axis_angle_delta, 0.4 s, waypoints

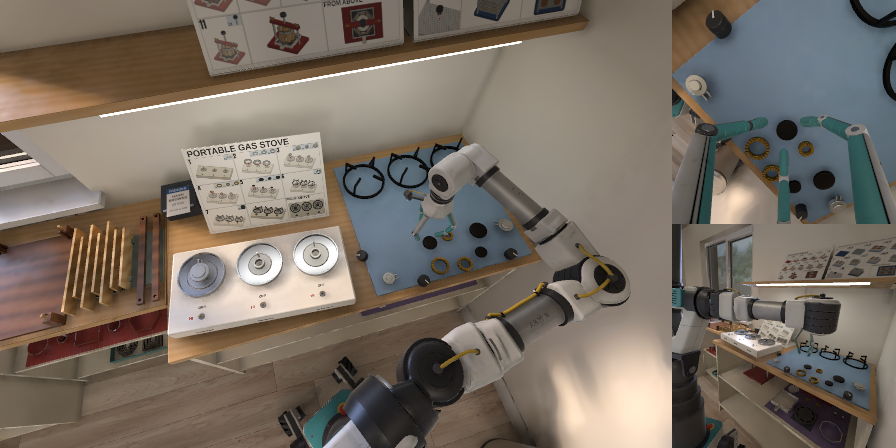R 311 -565 898, -2 -6 -100, 3 -100 6, 56, tips 0 -34 200, 30 17 200, -30 17 200. Base. Head -39 60. Camera 130 -53 1766, 38 -31 -87, -63 -77 0

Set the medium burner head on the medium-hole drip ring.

position: -7.8 -14.3 -1.6; rotation: -0.17 0.02 -0.99 8.6; thumb: 0.0 0.0 0.0; index: 0.0 0.0 0.0; middle: 0.0 0.0 0.0
